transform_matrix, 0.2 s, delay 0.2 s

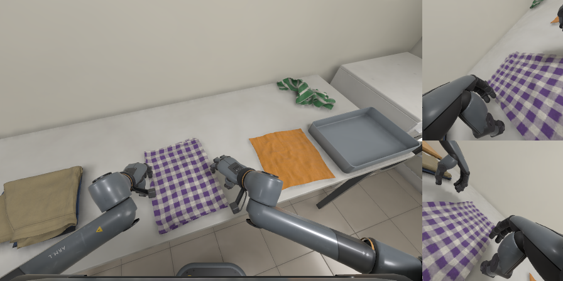R 433 -37 902, 20 15 -97, 78 57 25, 51, tips 17 13 123, 27 81 125, 6 81 125, -16 81 121. L 407 230 900, 0 2 -100, -100 -7 0, 51, tips 17 -13 123, 27 -80 125, 6 -81 125, -16 -81 121. Base. Head 0 52. Camera 126 0 1503, 62 0 -78, 0 -100 0
right matrix: -0.589 0.783 0.200 0.433 0.808 0.568 0.155 -0.037 0.007 0.253 -0.968 0.902; gripper: 0.051; thumb: 0.017 0.013 0.123; index: 0.027 0.081 0.125; middle: 0.006 0.081 0.125; ring: -0.016 0.081 0.121
left matrix: 0.066 -0.998 0.000 0.407 -0.998 -0.066 0.016 0.230 -0.016 -0.001 -1.000 0.900; gripper: 0.051; thumb: 0.017 -0.013 0.123; index: 0.027 -0.080 0.125; middle: 0.006 -0.081 0.125; ring: -0.016 -0.081 0.121
base: 0.000 0.000 0.000
head: -0.001 0.902

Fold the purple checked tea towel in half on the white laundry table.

right matrix: -0.530 0.839 0.122 0.471 0.848 0.522 0.089 -0.004 0.011 0.150 -0.989 0.890; gripper: 0.052
left matrix: 0.160 -0.987 0.008 0.433 -0.987 -0.159 0.016 0.220 -0.014 -0.010 -1.000 0.882; index: 0.026 -0.080 0.125
head: -0.003 0.902
